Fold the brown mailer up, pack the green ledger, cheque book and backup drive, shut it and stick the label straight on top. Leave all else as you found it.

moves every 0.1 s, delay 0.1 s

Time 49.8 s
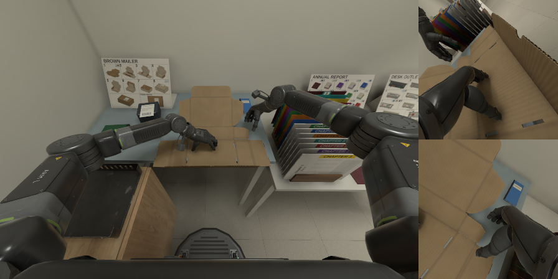C549 R553626385476592470486527595083t515498625i521596626m504596626r487596622l472596607e600560303 L493642357500599512400501491096t514508624i521399626m503397625r487396622l472398603e410579304 E500549

R495513479494503496500e504497498
R494491477504510494500e526479487
R493481477509513494500e529473485
R485486471512514494500e525484485
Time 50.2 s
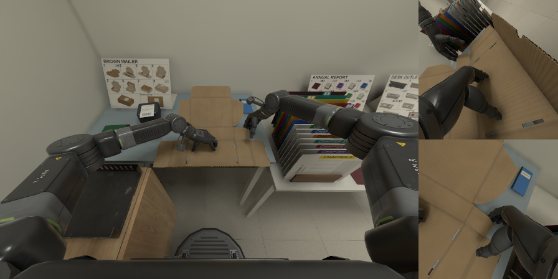C549 R551630376479592467495533594083t515498625i521597626m504596626r487596622l472596607e599560304 L493642357500599512400501491096t515508624i521399626m503397625r487396622l472398603e410579303 E500549

R474490465515514493500e519494486
R463496464516511494500i500498500
R457502469516507497500
R455511478512503498500
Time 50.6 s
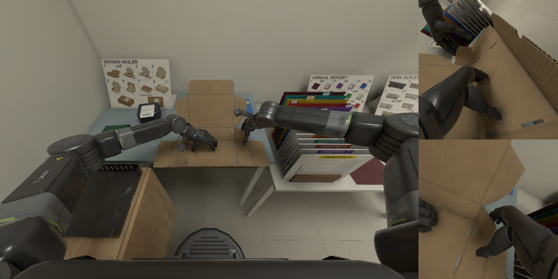C549 R540628365483598491514511598083t515498625i520597625m504596626r487596622l472596607e607556299 L493643358500599512400501491096t514508624i521399626m502397625r487396622l472398603e410579304 E500549

R456514490e475512517
R462516502i501498500
R470518510
R481515510
